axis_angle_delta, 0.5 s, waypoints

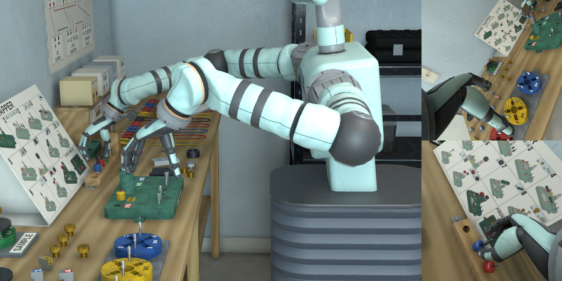R 672 -190 68, 0 0 -100, 94 35 0, 33, tips 13 16 105, 20 62 106, 6 62 105. L 403 449 225, 0 0 -100, -94 34 0, 81, tips 13 10 103, 18 -89 104, 3 -90 105. Base. Camera 193 1699 617, 8 -96 -26, -100 -8 -1

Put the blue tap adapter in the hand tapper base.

right position: 0.0 0.0 -2.9; gripper: 3.3; thumb: 0.0 0.0 0.0; index: 0.0 0.0 0.0; middle: 0.0 -0.1 0.0
left position: 0.0 0.0 0.0; thumb: 0.0 0.0 0.0
base: 0.0 0.0 0.0
